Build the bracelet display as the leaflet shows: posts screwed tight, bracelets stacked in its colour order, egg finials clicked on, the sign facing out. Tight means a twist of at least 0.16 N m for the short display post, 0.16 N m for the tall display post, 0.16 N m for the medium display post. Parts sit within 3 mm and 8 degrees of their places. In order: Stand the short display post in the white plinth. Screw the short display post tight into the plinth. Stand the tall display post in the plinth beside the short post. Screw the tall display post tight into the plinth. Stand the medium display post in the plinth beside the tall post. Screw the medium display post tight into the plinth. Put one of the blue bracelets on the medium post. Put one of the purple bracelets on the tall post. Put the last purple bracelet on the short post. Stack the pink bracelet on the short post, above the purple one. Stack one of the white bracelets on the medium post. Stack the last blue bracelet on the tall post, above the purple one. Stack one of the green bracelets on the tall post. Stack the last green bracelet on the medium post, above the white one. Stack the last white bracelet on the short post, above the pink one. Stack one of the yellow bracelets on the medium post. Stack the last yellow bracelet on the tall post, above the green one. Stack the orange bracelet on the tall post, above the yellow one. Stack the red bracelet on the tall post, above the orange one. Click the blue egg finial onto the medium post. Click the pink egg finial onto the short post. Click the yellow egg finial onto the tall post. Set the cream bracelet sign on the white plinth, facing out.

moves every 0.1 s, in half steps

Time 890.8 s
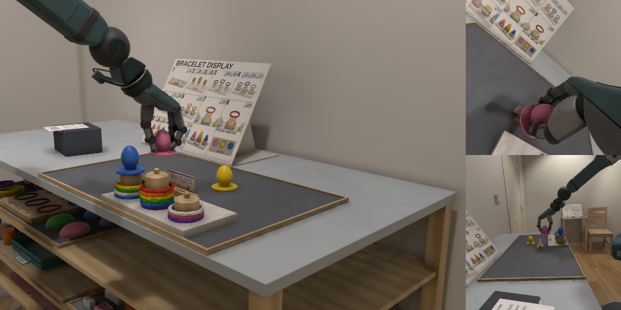C513 R464556512500600501582499557021t515528624i525565626m506564625e381459449

R536480395498524500500
R535484391498524500500
R537490391498526500500
R537496391498526500500
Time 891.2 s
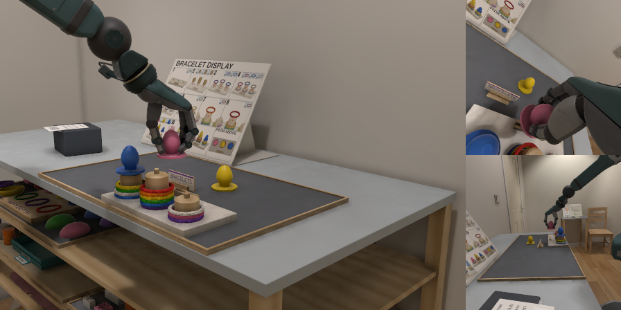C513 R471552490500600501591500541021t515528624i525565626m506564625e376457442

R537502389498526500500
R535508389498526500500
R532514398498524500500
R528520410498520500500
